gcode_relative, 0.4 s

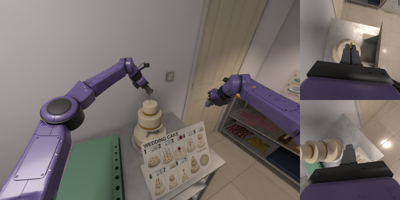R 743 -131 387, 50 29 -82, 19 -96 -22, 0. L 715 217 432, 41 -45 -80, -74 -68 1, 7. Base. Camera 136 29 721, 82 26 -50, 31 -95 0

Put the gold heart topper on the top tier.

T2 G91 G1 X-0.4 Y-0.6 Z-3.3 A0.0 B0.0 C0.0 S0.0
